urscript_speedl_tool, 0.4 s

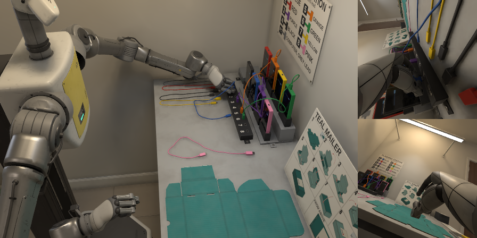R -175 927 663, 81 44 38, 47 -88 2, 9, tips 17 33 122, 18 68 124, 7 47 81, -11 44 71. L 226 979 1360, 86 50 10, -14 5 99, 2, tips 18 -39 122, 19 -65 123, 7 -49 68, -11 -46 60. Base. Camera 1025, -3 65 76, 100 4 0

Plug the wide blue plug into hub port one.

speedl(in_tool([-0.001, 0.000, -0.001, 0.00, 0.00, 0.00]), a=5) # right
rq_move(233) # right
set_thumb([0.000, 0.000, 0.000]) # right
set_index([0.000, 0.000, 0.000]) # right
set_middle([0.000, 0.000, 0.000]) # right
set_ring([0.000, 0.000, 0.000]) # right
speedl(in_tool([0.020, 0.000, 0.014, 0.00, 0.00, 0.00]), a=5) # left
rq_move(255) # left
set_thumb([0.003, -0.016, -0.014]) # left
set_index([0.005, 0.013, -0.015]) # left
set_middle([0.000, 0.000, 0.000]) # left
set_ring([0.000, 0.000, 0.000]) # left
set_base([0.000, 0.000, 0.000])
